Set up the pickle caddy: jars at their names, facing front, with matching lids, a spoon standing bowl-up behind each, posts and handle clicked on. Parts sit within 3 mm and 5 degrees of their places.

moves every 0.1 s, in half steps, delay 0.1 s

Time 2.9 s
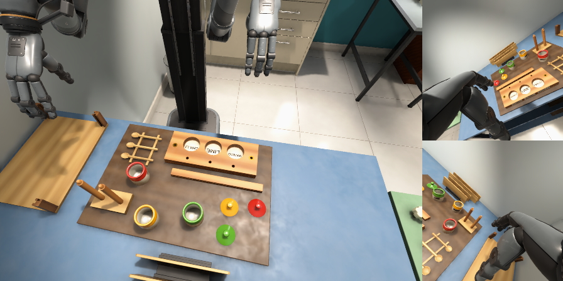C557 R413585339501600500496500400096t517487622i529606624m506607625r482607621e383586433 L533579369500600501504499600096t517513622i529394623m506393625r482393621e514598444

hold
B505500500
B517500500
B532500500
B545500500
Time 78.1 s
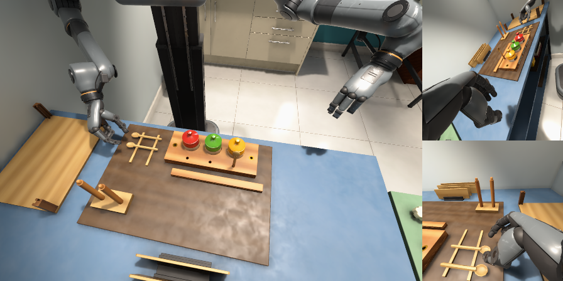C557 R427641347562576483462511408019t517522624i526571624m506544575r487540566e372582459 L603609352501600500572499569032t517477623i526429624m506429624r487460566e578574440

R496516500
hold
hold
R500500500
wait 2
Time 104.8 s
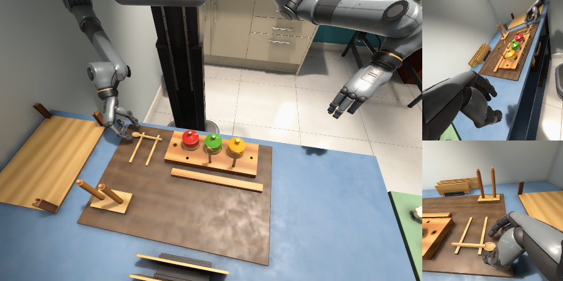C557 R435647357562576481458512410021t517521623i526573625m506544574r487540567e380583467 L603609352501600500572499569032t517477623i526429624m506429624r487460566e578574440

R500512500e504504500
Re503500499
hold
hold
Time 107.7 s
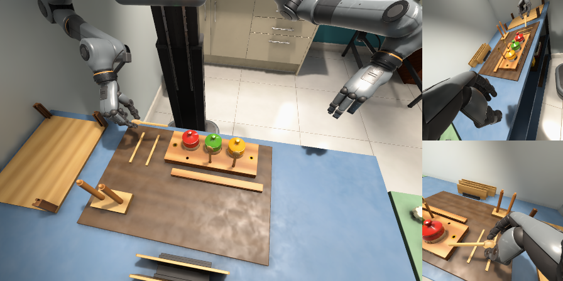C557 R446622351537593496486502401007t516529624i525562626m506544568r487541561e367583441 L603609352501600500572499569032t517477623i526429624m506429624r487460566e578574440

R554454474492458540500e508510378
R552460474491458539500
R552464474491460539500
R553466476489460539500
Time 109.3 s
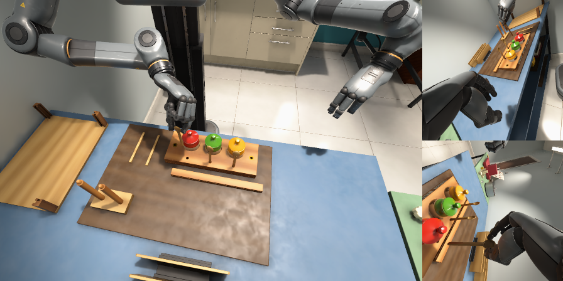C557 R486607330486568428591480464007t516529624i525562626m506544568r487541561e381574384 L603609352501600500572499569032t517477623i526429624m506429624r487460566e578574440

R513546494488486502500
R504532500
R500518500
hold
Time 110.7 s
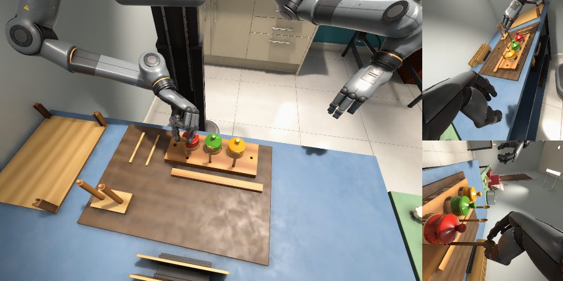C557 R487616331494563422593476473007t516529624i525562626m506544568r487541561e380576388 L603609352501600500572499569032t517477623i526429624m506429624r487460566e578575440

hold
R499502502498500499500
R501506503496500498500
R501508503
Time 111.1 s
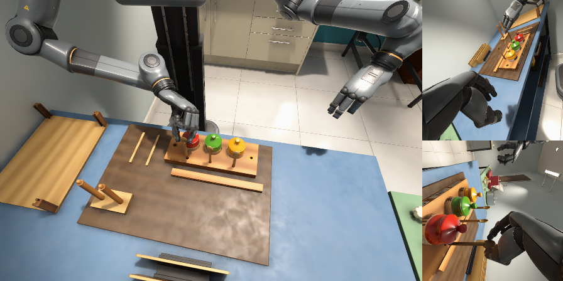C557 R487617331495562422593475474007t516529624i525562626m506544568r487541561e380577388 L603609352501600500572499569032t517477623i526429624m506429624r487460566e578575440

R499506502
R500506500
R500506500
R500506500
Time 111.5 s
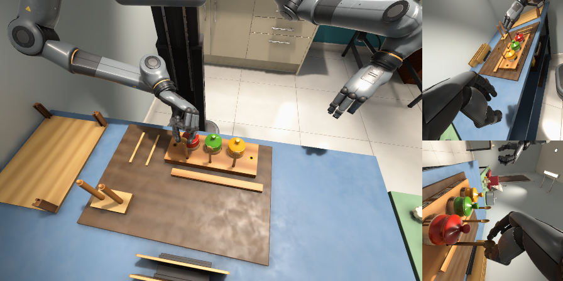C557 R487618331495562421593475474007t516529624i525562626m506544568r487541561e380578389 L603609352501600500572499569032t517477623i526429624m506429624r487460566e578575440

R500508500
hold
hold
hold
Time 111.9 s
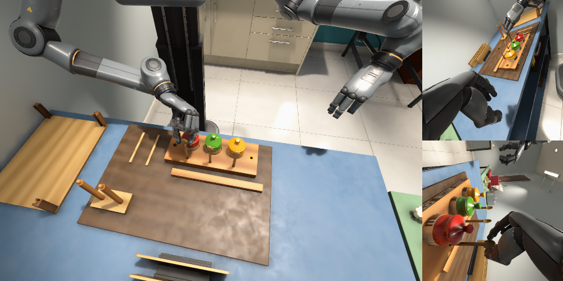C557 R487619331495562422593475474007t516529624i525562626m506544568r487541561e380578389 L603609352501600500572499569032t517477623i526429624m506429624r487460566e578575440

R498502499
R498504499
R499510497
R499514497
R498514499
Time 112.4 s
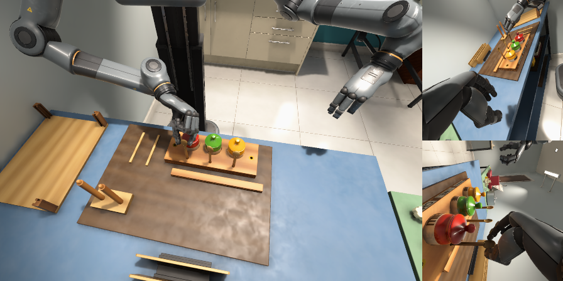C557 R487621331495562421593475474007t516529624i525562626m506544568r487541561e380578389 L603609352501600500572499569032t517477623i526429624m506429624r487460566e578575440

R500512500
R500508500
hold
hold
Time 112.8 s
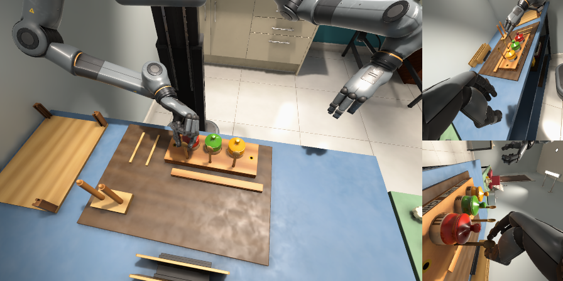C557 R487623330495562421593475474007t516529624i525562626m506544568r487541561e381579390 L603609352501600500572499569032t517477623i526429624m506429624r487460566e578575440

hold
hold
R498504499
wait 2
R501500498
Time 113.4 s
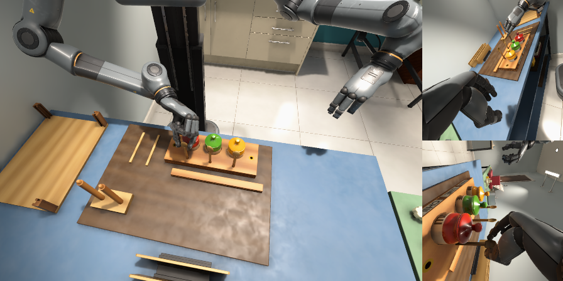C557 R487623330495562421593475474007t516529624i525562626m506544568r487541561e381579390 L603609352501600500572499569032t517477623i526429624m506429624r487460566e578575440

hold
Rt502503499i500495498
Rt501501500i500498500
Rt500499500i500501500
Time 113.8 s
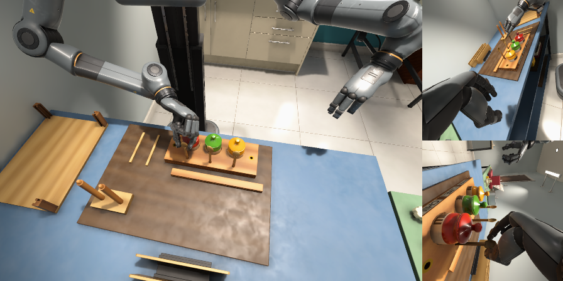C557 R487623330495562422593475474008t516528624i525562625m506544568r487541561e381579390 L603609352501600500572499569032t517477623i526429624m506429624r487460566e578575440

Ri500502500
Rt500498500i500502500
Rt500498500i500503500
Rt500495500i501506500m500500501r500500501
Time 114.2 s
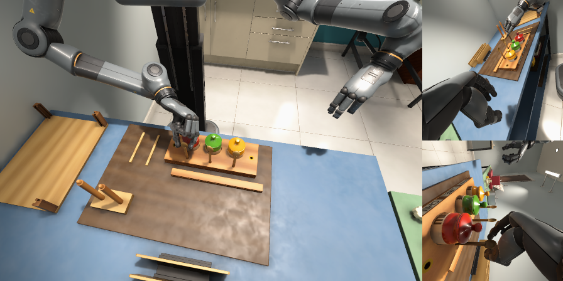C557 R487624330495562422593475474011t516526624i525565626m506544568r487541561e381579390 L603609352501600500572499569032t517477623i526429624m506429624r487460566e578575440

Rt500494500i501507500m500500504r500499503
Rt500496500m500500505r500499504
Rm500500505r500499504
Rt501500500r500500503
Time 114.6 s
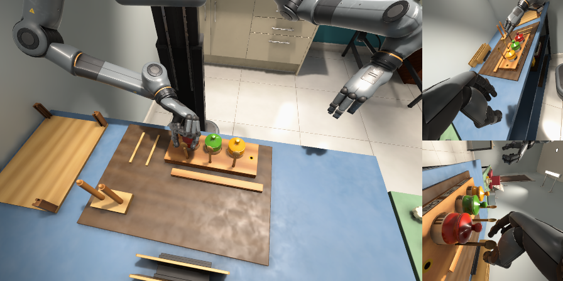C557 R487624330495562422593475474019t516522624i526571626m506544572r487540564e381579390 L603609352501600500572499569032t517477623i526429624m506429624r487460566e578575440

Rm500500502
hold
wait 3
R494496498507502499500
R491494494510504496500
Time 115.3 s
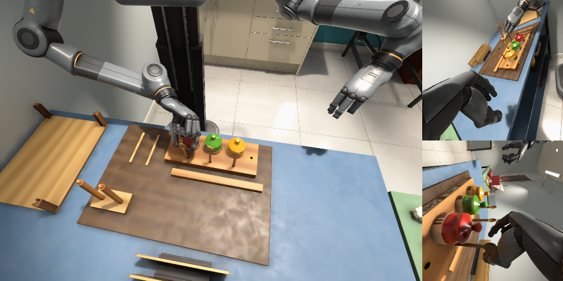C557 R487624330495562421593475474019t517522624i526572626m506543575r487540566e381579390 L603609352501600500572499569032t517477623i526429624m506429624r487460566e578575440

R491494494510504496500
R495496496509504495500
R497496497
R498498499503500499500
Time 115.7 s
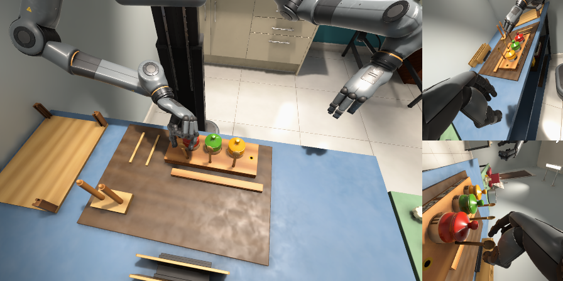C557 R486623329495568427591474469019t517522624i526572626m506543575r487540566e380578390 L603609352501600500572499569032t517477623i526429624m506429624r487460566e578575440

hold
hold
hold
Rt500506500i499492499
hold
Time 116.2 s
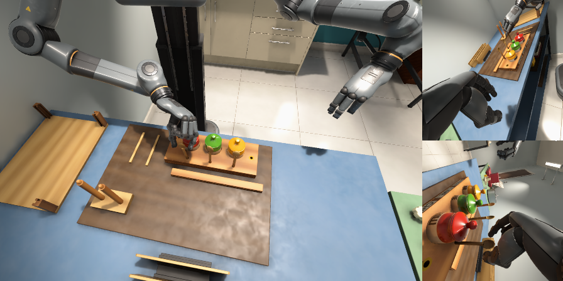C557 R485622329495568427592474469018t517523624i526571626m506543575r487540566e379578390 L603609352501600500572499569032t517477623i526429624m506429624r487460566e578575440

hold
Rt500505500i500495500
Rt500504500i500496500
Rt500502500i500498500
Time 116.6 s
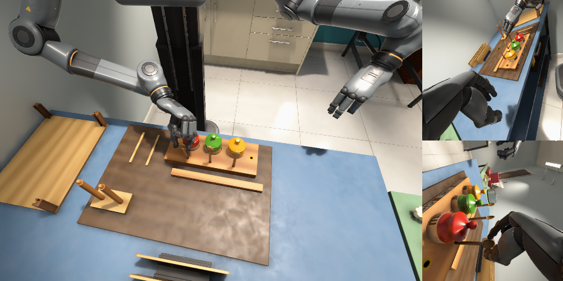C557 R485622329495568427592474469008t517528624i525563625m506543575r487540566e379578390 L603609352501600500572499569032t517477623i526429624m506429624r487460566e578575440

Rt500503499i500497499m500500499
Rt501504498i500496498m500500497r500500497
Rt501507498i500494498
Rm500500497r500500497
R500500500m500500497r500500497
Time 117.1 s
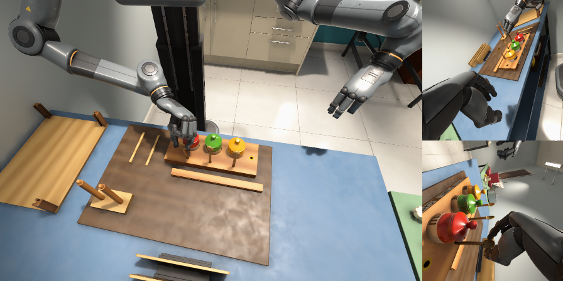C557 R485623329495568427592474469007t517529623i525563625m506544572r487540564e379578390 L603609352501600500572499569032t517477623i526429624m506429624r487460566e578575440

Rt500505499m500500497
Rr500501498
R501498503497500503500
R507494505495500507500
R510492506494500510500
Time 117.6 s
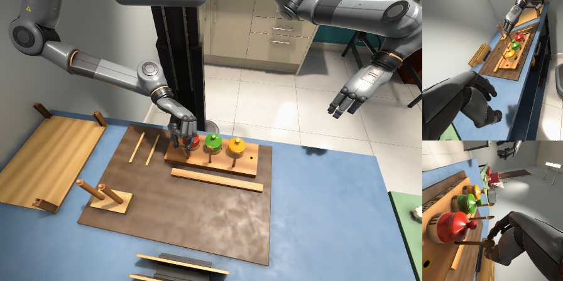C557 R486622329494567426592475470007t516529623i525563625m506544569r487541561e380578389 L603609352501600500572499569032t517477623i526429624m506429624r487460566e578575440

R510492506494500510500e514496486
R507496505495500507500
R504502502
R500508500
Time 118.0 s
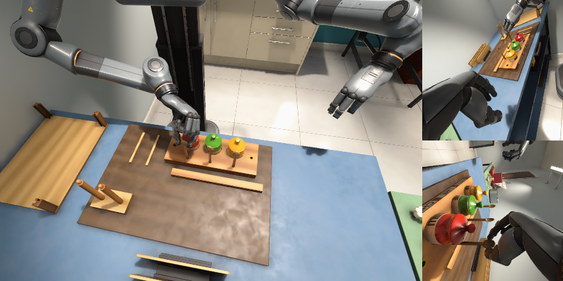C557 R487621330490564424593479471007t516529623i525563625m506544569r487541561e382578388 L603609352501600500572499569032t517477623i526429624m506429624r487460566e578574440

R498508499
R498506499
Rt502505499m500500499
R500502500
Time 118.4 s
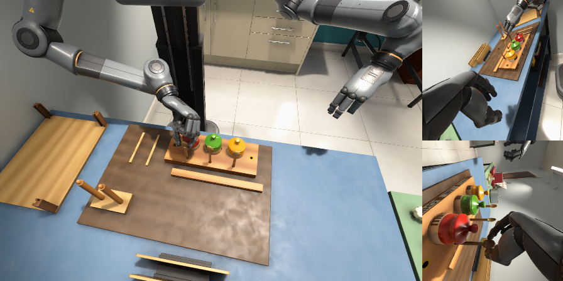C557 R487623330490564424593479471007t516529623i525563625m506544569r487541561e382578388 L603609352501600500572499569032t517477623i526429624m506429624r487460566e578574440

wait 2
R500500500t501504499i500496499
Rt500501500i500499500
Rt500499500i500501500
Rt500499500i500501500
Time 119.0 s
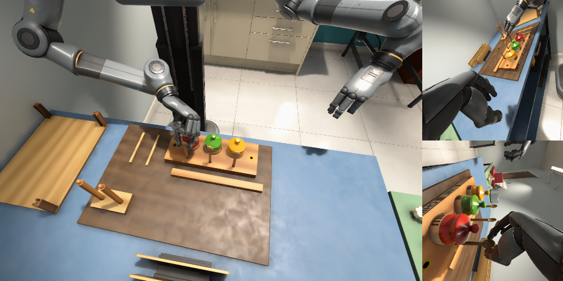C557 R487623330490564424593479471008t517529623i525563625m506544568r487541561e383578388 L603609352501600500572499569032t517477623i526429624m506429624r487460566e578574440

Rt500498500i500502500
Rt500497500i500502500
Rt500494500i500506500m500500501r500500501
Rm500500504r500499503
Rm500500505r500499504
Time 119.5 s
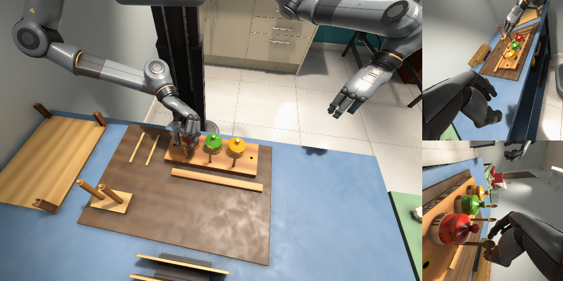C557 R487623330490564424593479471015t516524624i525568625m506544568r487541561e383578388 L603609352501600500572499569032t517477623i526429624m506429624r487460566e578574440

Ri500502500m500500505r500499504
Rr500500503
Rm500500502
hold
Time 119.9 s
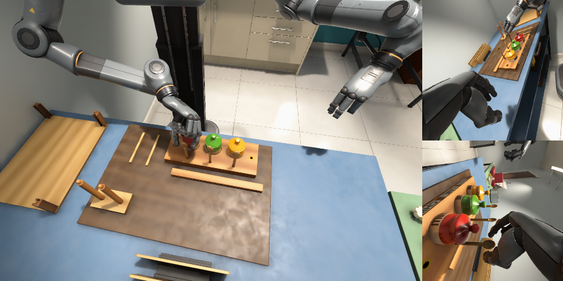C557 R487623330490564424593479471019t516522623i526571625m506543574r487540566e383578388 L603609352501600500572499569032t517477623i526429624m506429624r487460566e578574440

hold
R502474516
R504448528
R502436512
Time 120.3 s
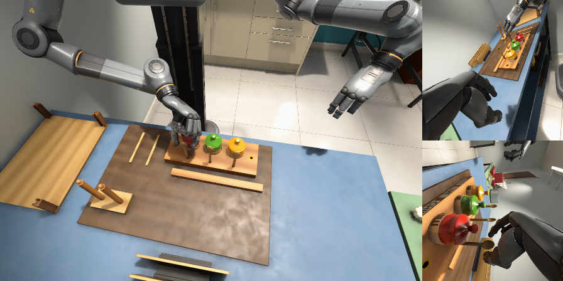C557 R488621331490564424593479471019t516522624i526571625m506543574r487540566e382578388 L603609352501600500572499569032t517477623i526429624m506429624r487460566e578574440

R498438488e495478476
R497454481e496478477
R500472485
R501484492
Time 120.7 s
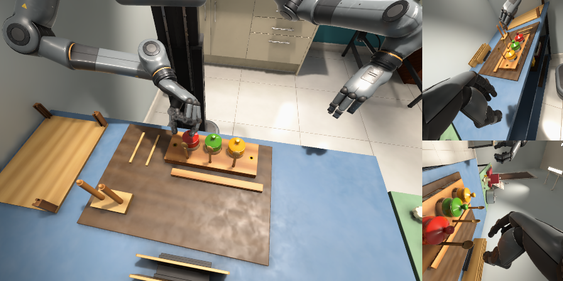C557 R487608331490564424593479471019t516522624i526571625m506543574r487540566e381574384 L603609352501600500572499569032t517477623i526429624m506429624r487460566e578575440

hold
hold
hold
R498500499
